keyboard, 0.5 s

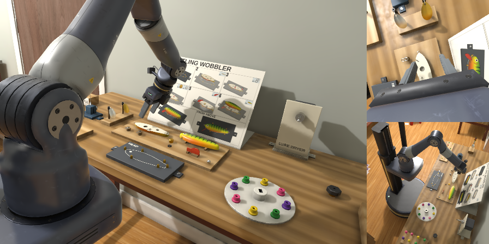R -108 349 910, -40 89 22, 50 1 87, 60. Base. Camera 421, 3 38 92, 100 -9 0

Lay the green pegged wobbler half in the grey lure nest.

> d11 f22 s35 q1
